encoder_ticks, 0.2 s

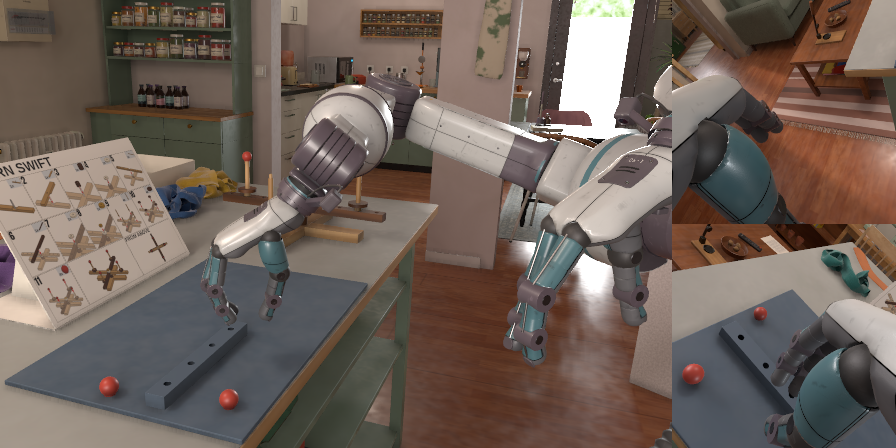R joints -25 124 66 113 68 -78 82, 770 -286 959, 0 0 -100, 92 -40 0, 30, tips 22 33 153, 34 83 154, 9 83 154. L joints 145 54 -75 132 82 -97 77, 585 138 1089, 0 0 -100, -100 0 0, 119, tips 21 14 152, 30 -130 154, 6 -130 154. Torso joints 275. Base. Camera 1025 494 1331, -43 -86 -28, -90 44 3
1769,3459,2801,3336,2824,1161,2982,30,22,33,153,34,83,154,9,83,154,3694,2660,1197,3555,2980,940,2920,119,21,14,152,30,-130,154,6,-130,154,275,0,0,2048

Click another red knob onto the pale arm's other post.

1747,3535,2799,3293,2818,1181,3016,30,22,32,153,33,84,154,9,83,155,3695,2661,1198,3555,2980,940,2920,119,21,14,152,30,-130,154,6,-130,154,275,0,0,2048
